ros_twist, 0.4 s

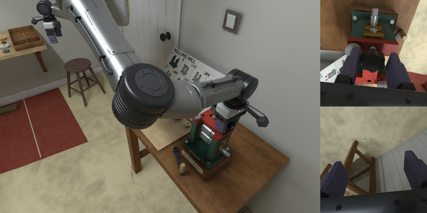R 392 -400 288, 0 0 -100, 0 -100 0, 94. L -399 405 271, 0 0 -100, 91 42 0, 45. Base. Camera -116 827 767, -9 -73 -67, -99 11 0

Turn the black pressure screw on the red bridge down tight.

right_twist: {linear: {x: 0.000, y: 0.000, z: 0.000}, angular: {x: 0.00, y: 0.00, z: 0.00}}
right_gripper: {position: 0.094}
left_twist: {linear: {x: 0.000, y: -0.001, z: -0.001}, angular: {x: 0.00, y: 0.00, z: 1.97}}
left_gripper: {position: 0.045}
cmd_vel: {linear: {x: 0.000, y: 0.000}, angular: {z: 0.000}}
